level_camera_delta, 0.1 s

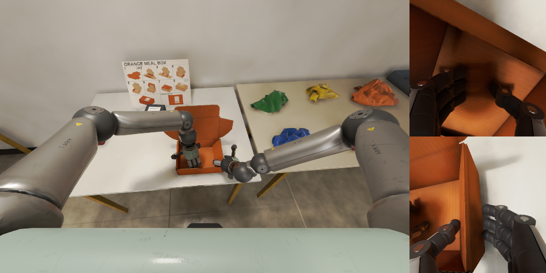R 95 729 363, -21 78 59, 98 21 6, 33, tips 0 -35 145, 23 16 146, 0 16 146, -23 12 147. L -72 757 382, 1 100 0, -43 0 90, 34, tips 0 26 144, 23 -25 146, 0 -25 146, -23 -25 146. Base. Head 0 54. Camera 776, 0 81 58, 100 0 0

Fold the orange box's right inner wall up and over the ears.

R498501503501499500495t500501500i500496500m500496500r500495500 L497517497499501500485t500497500i500502500m500502500r500502500 B500500500
